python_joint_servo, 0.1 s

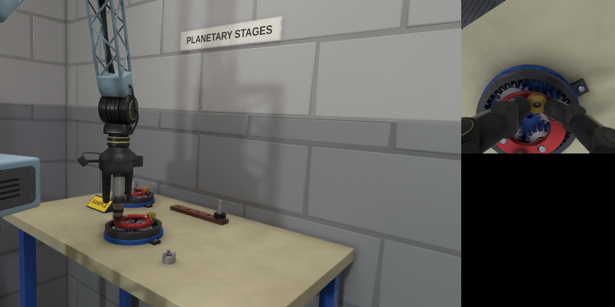R joints 5 32 7 130 -12 18 -26, 543 8 73, 0 0 -100, 78 62 0, 14, tips 0 -21 175, 30 111 168, 0 17 177, -30 110 167. Torso joints 582. Base. Camera -239 -569 348, 94 31 -11, 32 -95 5
arm.servo_j([0.088, 0.556, 0.121, 2.274, -0.203, 0.320, -0.462])
arm.gripper.move(0.014)
arm.move_thumb(0.000, -0.021, 0.175)
arm.move_index(0.030, 0.111, 0.168)
arm.move_middle(0.000, 0.017, 0.177)
arm.move_ring(-0.030, 0.110, 0.167)
torso.move(0.582)
base.move(0.000, 0.000, 0.000)

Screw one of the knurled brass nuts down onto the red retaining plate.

arm.servo_j([-0.003, 0.555, 0.014, 2.275, -0.024, 0.312, -0.156])
arm.gripper.move(0.000)
arm.move_thumb(0.000, -0.017, 0.174)
arm.move_middle(0.000, 0.011, 0.175)
arm.move_ring(-0.030, 0.111, 0.167)
